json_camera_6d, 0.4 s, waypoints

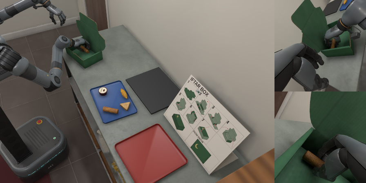R -408 -331 1822, 26 48 84, 69 -70 19, 21, tips 17 27 124, 25 65 124, 6 65 124, -14 64 121. L -596 -518 1787, 0 69 73, -98 -14 14, 36, tips 17 -21 123, 26 -73 125, 6 -73 124, -15 -73 121. Base. Camera 1128, 0 -69 -73
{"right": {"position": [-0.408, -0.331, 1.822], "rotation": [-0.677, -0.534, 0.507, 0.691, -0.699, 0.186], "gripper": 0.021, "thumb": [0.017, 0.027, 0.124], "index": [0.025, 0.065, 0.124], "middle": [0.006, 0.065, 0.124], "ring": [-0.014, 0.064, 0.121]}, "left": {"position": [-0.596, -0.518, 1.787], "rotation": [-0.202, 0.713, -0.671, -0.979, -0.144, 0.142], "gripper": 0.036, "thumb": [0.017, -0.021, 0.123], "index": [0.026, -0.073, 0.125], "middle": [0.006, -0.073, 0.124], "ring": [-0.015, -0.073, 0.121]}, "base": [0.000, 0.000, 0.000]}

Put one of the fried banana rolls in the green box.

{"right": {"position": [-0.408, -0.329, 1.823], "rotation": [-0.677, -0.533, 0.507, 0.691, -0.699, 0.187], "gripper": 0.025, "thumb": [0.017, 0.025, 0.124], "index": [0.025, 0.068, 0.125], "middle": [0.006, 0.067, 0.124], "ring": [-0.014, 0.067, 0.121]}, "left": {"position": [-0.596, -0.518, 1.788], "rotation": [-0.191, 0.714, -0.673, -0.982, -0.137, 0.133], "gripper": 0.035, "thumb": [0.017, -0.021, 0.123], "index": [0.026, -0.073, 0.125], "middle": [0.006, -0.072, 0.124], "ring": [-0.015, -0.073, 0.121]}, "base": [0.000, 0.000, 0.000]}
